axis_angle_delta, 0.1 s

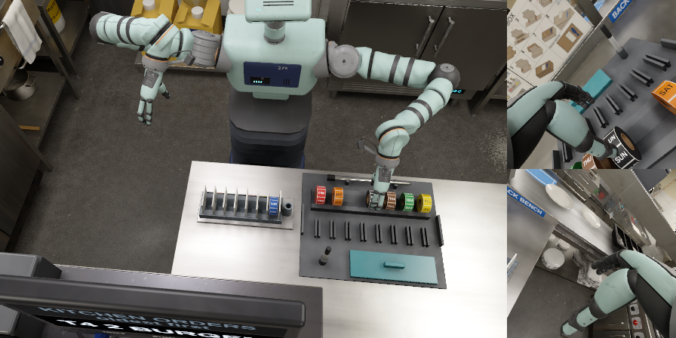R 396 -299 363, 0 0 -100, 92 -38 0, 81, tips 13 -10 103, 18 89 104, 3 90 105. L 488 333 123, 0 1 -100, -100 2 0, 68, tips 12 1 105, 19 -79 105, 5 -80 105. Base. Camera 1071 10 1249, -50 -4 -87, -8 100 0

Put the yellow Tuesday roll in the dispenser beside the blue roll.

right position: 0.0 0.0 0.0
left position: -0.5 5.1 0.0; rotation: -0.46 0.88 -0.07 0.5; thumb: 0.0 -0.1 0.0; middle: 0.0 -0.1 0.0
base: 0.0 0.0 0.0
